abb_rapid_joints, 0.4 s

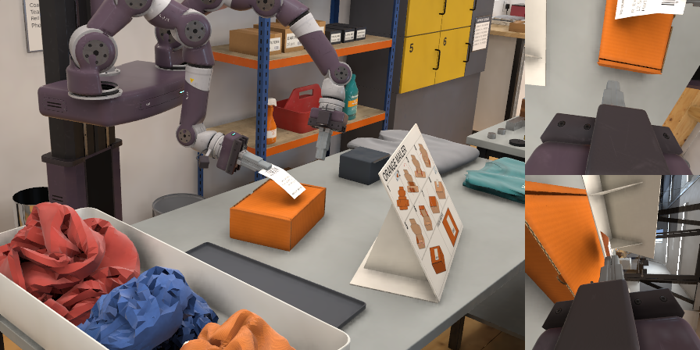R joints -45 38 69 80 43 -80 -85, 445 -20 154, 97 1 -26, 26 1 97, 0. L joints 7 46 35 60 34 48 -122, 530 151 152, -1 -42 -91, -100 0 1, 0. Torso joints 818. Base. Camera 1119 -1504 731, -39 85 -34, 90 43 3
T_ROB_R: MoveAbsJ [-44.8,38.3,69.2,79.9,43.1,-80.4,-85.0], vmax, fine, tool0;
T_ROB_R: g_MoveTo 0.3;
T_ROB_L: MoveAbsJ [7.0,46.3,34.6,59.7,33.9,48.5,-121.7], vmax, fine, tool0;
T_ROB_L: g_MoveTo 0.0;
Set_torso [817.7];
Set_base [0.0,0.0,0.0];

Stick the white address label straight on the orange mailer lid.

T_ROB_R: MoveAbsJ [-44.8,38.4,69.1,79.8,43.1,-80.3,-85.1], vmax, fine, tool0;
T_ROB_R: g_MoveTo 0.0;
T_ROB_L: MoveAbsJ [7.0,46.5,34.5,59.5,33.9,48.6,-121.7], vmax, fine, tool0;
Set_base [-10.3,-11.4,-0.4];
